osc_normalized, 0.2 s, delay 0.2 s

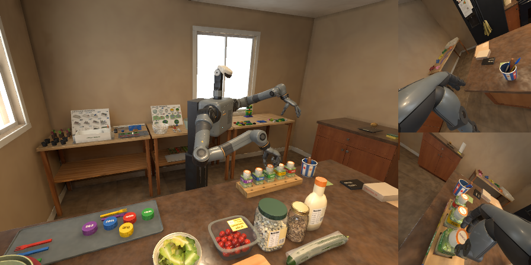R 484 -133 142, 0 0 -100, 81 58 0, 37, tips 16 19 124, 26 72 125, 6 73 124, -14 43 57. L 514 382 358, 1 -1 -100, -100 0 -1, 96, tips 17 13 122, 29 -106 123, 6 -107 125, -18 -107 121. Base. Camera 626 -1273 701, -47 82 -32, 87 50 1

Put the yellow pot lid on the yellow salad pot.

[-0.010, -0.335, 0.007, -0.003, -0.007, -0.168, -0.47, 0.000, -0.064, 0.000, 0.008, 0.069, 0.001, 0.000, 0.074, 0.001, 0.000, 0.000, 0.006, 0.000, 0.000, 0.000, 0.000, 0.000, 0.000, -1.00, 0.000, 0.000, 0.000, 0.000, 0.000, 0.000, 0.000, 0.000, 0.000, 0.000, 0.000, 0.000, 0.000, 0.000, 0.000]
